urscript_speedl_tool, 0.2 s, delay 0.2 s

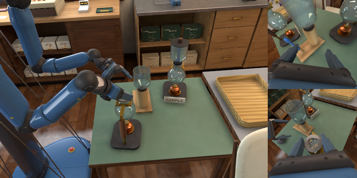R -67 583 681, 52 71 48, 69 0 -73, 59. L -85 696 900, 71 60 -37, -66 36 -66, 94. Base. Camera 1583, -3 63 77, 100 4 0

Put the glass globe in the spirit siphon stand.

speedl(in_tool([0.000, 0.000, 0.000, 0.00, 0.00, 0.00]), a=5) # right
rq_move(122) # right
speedl(in_tool([0.000, 0.000, 0.000, 0.00, 0.00, 0.00]), a=5) # left
rq_move(0) # left
set_base([0.000, 0.000, 0.00])
